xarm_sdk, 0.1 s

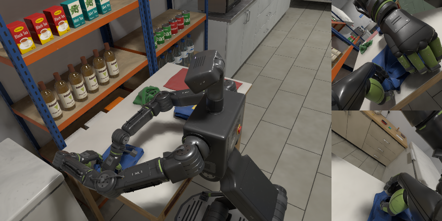R 424 254 839, 0 -2 -100, 22 97 -2, 32, tips 15 24 124, 21 71 125, 4 70 125, -12 71 122, -28 73 109. L 555 239 840, -1 -11 -99, 20 97 -11, 30, tips 15 -24 124, 21 -69 125, 4 -69 125, -13 -70 122, -28 -72 109. Base. Camera -228 754 1872, 41 -65 -64, -88 -46 -10
right.set_servo_cartesian([423.6, 254.1, 838.6, -178.8, 0.1, 167.2])
right.set_gripper_position(282)
right.move_thumb(15.0, 23.6, 124.2)
right.move_index(20.7, 70.6, 125.0)
right.move_middle(3.9, 70.3, 125.1)
right.move_ring(-12.5, 70.8, 121.8)
right.move_little(-27.8, 73.0, 109.1)
left.set_servo_cartesian([554.5, 238.5, 840.2, -173.8, 0.6, 168.7])
left.set_gripper_position(262)
left.move_thumb(14.7, -24.2, 124.3)
left.move_index(21.0, -68.8, 125.2)
left.move_middle(4.1, -68.7, 124.8)
left.move_ring(-12.9, -69.6, 121.9)
left.move_little(-27.6, -72.0, 108.8)
base.move(0.0, 0.0, 0.0)

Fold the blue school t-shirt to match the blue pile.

right.set_servo_cartesian([423.8, 253.8, 834.6, -179.0, 0.0, 167.2])
right.set_gripper_position(285)
right.move_thumb(14.8, 22.9, 124.6)
right.move_index(20.7, 70.6, 125.1)
right.move_middle(4.2, 70.9, 125.3)
right.move_ring(-12.4, 71.1, 122.0)
right.move_little(-27.7, 72.2, 109.0)
left.set_servo_cartesian([554.3, 239.6, 836.8, -174.1, 0.4, 168.7])
left.set_gripper_position(266)
left.move_thumb(14.5, -24.6, 124.2)
left.move_index(21.1, -69.6, 125.3)
left.move_middle(4.1, -69.3, 125.3)
left.move_ring(-12.9, -69.4, 122.0)
left.move_little(-27.6, -72.1, 108.8)
